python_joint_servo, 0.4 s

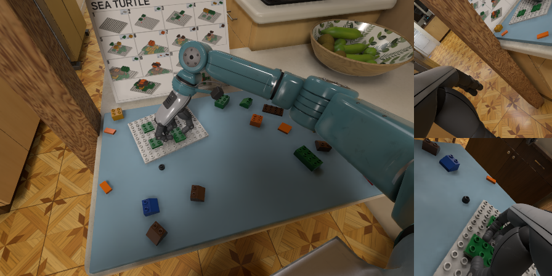R joints 78 26 -63 75 92 -80 -51, 554 -97 26, -10 -8 -99, -7 99 -8, 16, tips 16 24 108, 18 66 108, 6 45 62. L joints 98 102 -82 129 90 -53 3, 428 383 138, 0 0 -100, -91 42 0, 96, tips 15 12 123, 21 -106 124, 4 -106 125. Torso joints 172. Base. Head -24 52. Camera 198 -31 471, 56 -25 -79, -41 -91 0
right.servo_j([1.367, 0.450, -1.104, 1.304, 1.606, -1.404, -0.894])
right.gripper.move(0.016)
right.move_thumb(0.016, 0.024, 0.108)
right.move_index(0.018, 0.066, 0.108)
right.move_middle(0.006, 0.045, 0.062)
left.servo_j([1.719, 1.782, -1.438, 2.253, 1.570, -0.924, 0.051])
left.gripper.move(0.096)
left.move_thumb(0.015, 0.012, 0.123)
left.move_index(0.021, -0.106, 0.124)
left.move_middle(0.004, -0.106, 0.125)
torso.move(0.172)
base.move(0.000, 0.000, 0.000)
head.move(-0.419, 0.909)

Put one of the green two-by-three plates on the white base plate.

right.servo_j([1.353, 0.469, -1.066, 1.344, 1.632, -1.382, -0.911])
right.gripper.move(0.024)
right.move_thumb(0.015, 0.018, 0.107)
right.move_index(0.017, 0.073, 0.108)
right.move_middle(0.006, 0.045, 0.065)
